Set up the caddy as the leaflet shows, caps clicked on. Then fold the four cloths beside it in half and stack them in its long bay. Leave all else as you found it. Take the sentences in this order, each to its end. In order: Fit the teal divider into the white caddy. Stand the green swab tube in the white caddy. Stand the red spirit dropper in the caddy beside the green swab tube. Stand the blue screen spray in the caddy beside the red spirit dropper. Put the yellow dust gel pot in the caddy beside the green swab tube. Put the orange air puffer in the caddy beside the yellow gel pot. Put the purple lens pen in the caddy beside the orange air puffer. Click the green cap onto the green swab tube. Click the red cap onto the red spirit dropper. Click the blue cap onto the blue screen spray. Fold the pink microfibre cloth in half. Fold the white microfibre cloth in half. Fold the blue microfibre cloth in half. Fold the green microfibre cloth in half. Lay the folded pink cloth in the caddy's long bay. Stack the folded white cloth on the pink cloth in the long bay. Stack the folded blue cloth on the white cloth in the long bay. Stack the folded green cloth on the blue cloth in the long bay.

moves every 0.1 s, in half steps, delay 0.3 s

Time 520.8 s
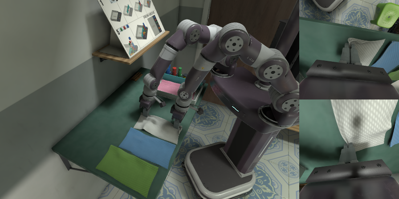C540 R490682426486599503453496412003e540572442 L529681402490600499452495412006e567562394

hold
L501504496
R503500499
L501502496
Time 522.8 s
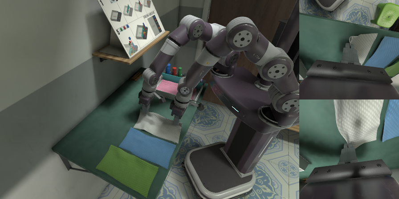C540 R489673424486599504452497412002e542567442 L528671401491600502453497412002e571557391

R499446504 L500450506
R501454511503500499500 L504456514501500498500
R506460519 L509462522
R512464527 L513466530
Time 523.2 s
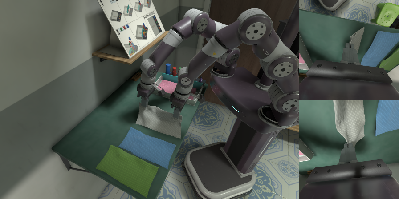C540 R488659424488599506452499412002e547561444 L527658401491600504453499412002e578549389

R515468535 L515470537
R517474542 L517476542502500501500
R518478544 L520478545
R520478547 L522480546
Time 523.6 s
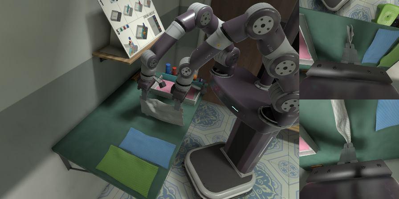C540 R490652429488599506452500412002e551555447 L529650407492600503453499412002e583546391

R522478546 L520480545
R519480543 L520480541
R516482539 L517482536
R515484531 L513486530
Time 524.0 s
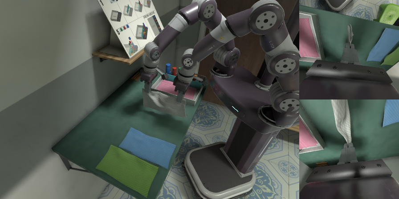C540 R493648438488599506452500412002e554551452 L532647416492600504453500412002e586545393

R511488523 L511490523
R507494511 L509494511
hold
hold
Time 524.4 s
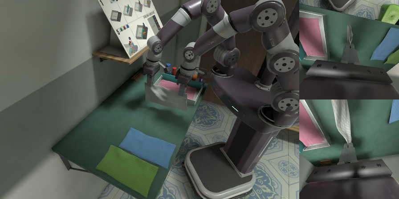C540 R496644446488599506452500412002e558547456 L535643423492600504453500412002e589544396

hold
hold
hold
hold
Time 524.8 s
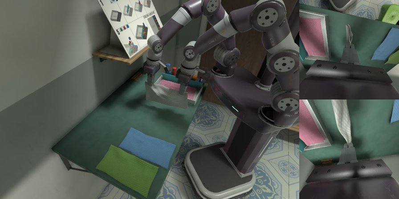C540 R497644447488599507452500412002e559547457 L536643424492600504453500412002e590544397

hold
hold
hold
hold
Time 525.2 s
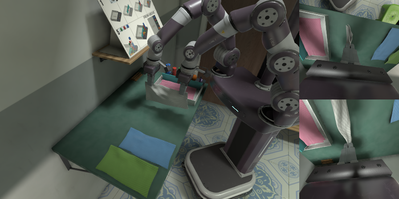C540 R497644447488599507452500412002e559547457 L536643424492600504453500412002e590544397

hold
hold
hold
hold
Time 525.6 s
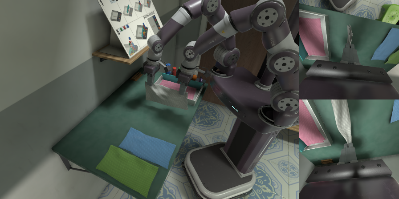C540 R497644447488599507452500412002e559547457 L536643424492600504453500412002e590544397

B499499500
B492492500
B482481500
B471470500
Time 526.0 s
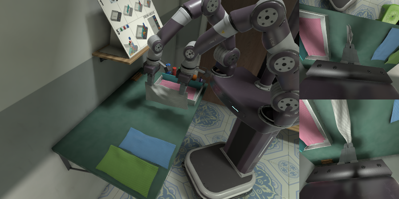C540 R497644447488599507452500412002e559547457 L536643424492600504453500412002e590544397

B464463500
B461460501
B462461501
B468467500
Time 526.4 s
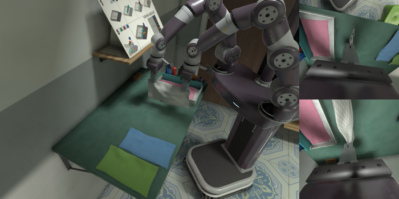C540 R502644457488599507452500412002e564546466 L542643435492600505453500412002e595543405

B476476500
B487488500
hold
hold
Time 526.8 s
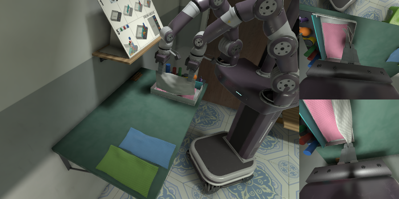C540 R513644478488599506452500412002e574547486 L552643455492600504453500412002e605544425

hold
hold
hold
hold
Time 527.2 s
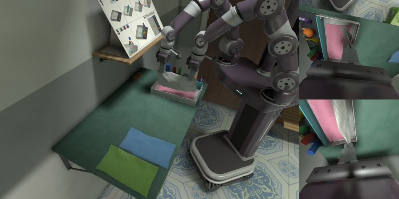C540 R514644478488599507452500412002e576547489 L553643455492600505453500412002e607544429

hold
hold
hold
hold
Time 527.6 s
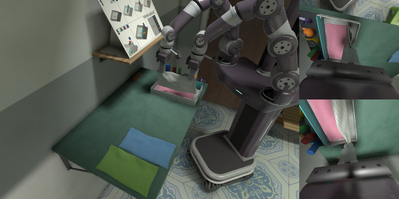C540 R514644479488599506452500412002e576547489 L554643457492600504453500412002e607544429

hold
hold
hold
hold
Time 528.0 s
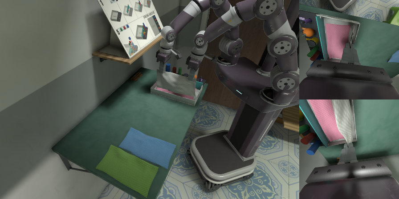C540 R514644479488599506452500412002e576547489 L554643456492600504453500412002e607544429

hold
hold
hold
hold
